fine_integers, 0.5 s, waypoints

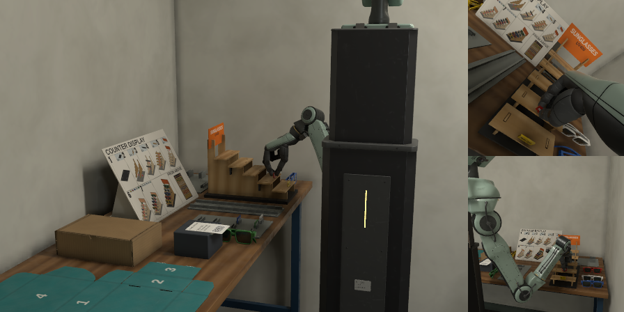R 373 399 102, 3 10 -99, 0 100 10, 0, tips 20 47 148, 31 64 149, 9 63 149, -13 52 67. Base. Camera -1828 -140 656, 93 30 -21, 30 -95 -1
37283,39936,10244,-5,31069,1492,0,1990,4732,14807,3072,6362,14923,855,6328,14929,-1343,5180,6735,0,0,0

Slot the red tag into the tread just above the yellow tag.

37239,39941,10491,-37,31154,1480,0,2281,7037,13859,2799,5263,14444,688,5035,14238,-1340,5093,6730,-9,-1,0
